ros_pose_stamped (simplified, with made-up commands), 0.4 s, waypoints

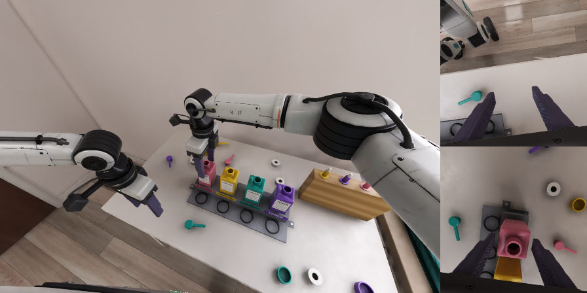R 485 92 143, 0 0 -100, 96 -29 0, 72. L 321 250 128, 0 0 -100, 28 96 0, 72. Base. Camera 151 8 587, 71 7 -71, 10 -100 0
right_pose: {position: {x: 0.4849, y: 0.0920, z: 0.1432}, orientation: {x: -0.802, y: -0.597, z: -0.001, w: 0.000}}
right_gripper: {position: 0.0716}
left_pose: {position: {x: 0.3206, y: 0.2504, z: 0.1282}, orientation: {x: 0.142, y: 0.990, z: 0.000, w: 0.002}}
left_gripper: {position: 0.0715}
base: {forward: 0.0000, left: 0.0000, turn_left: 0.000}

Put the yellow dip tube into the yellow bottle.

right_pose: {position: {x: 0.4837, y: 0.0404, z: 0.2048}, orientation: {x: -0.802, y: -0.597, z: -0.002, w: 0.001}}
right_gripper: {position: 0.0701}
left_pose: {position: {x: 0.3205, y: 0.2504, z: 0.1283}, orientation: {x: 0.142, y: 0.990, z: 0.000, w: 0.003}}
base: {forward: -0.0001, left: 0.0000, turn_left: 0.000}
